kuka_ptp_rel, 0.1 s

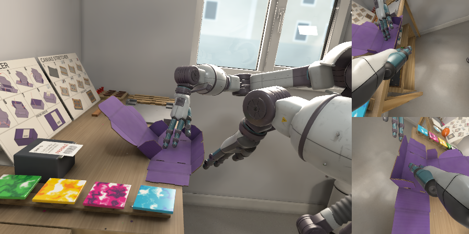R joints 96 43 -65 96 83 -75 -23, 745 -136 855, -8 -18 -98, 33 92 -19, 35, tips 73 128 92, 38 177 119, 6 190 125. L joints 86 65 -58 121 83 -73 -12, 597 246 869, -10 20 -98, -44 87 22, 35, tips 72 -128 91, 38 -177 119, 6 -189 126. Torso joints 380. Base. Camera 798 866 1227, -2 -96 -28, -99 -1 10

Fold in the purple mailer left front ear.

R: GRIP(20.1)
L: PTP_REL {A1 0.04, A2 -0.16, A3 -0.02, A4 -0.10, A5 -0.06, A6 -0.06, A7 0.04}
L: GRIP(35.2)
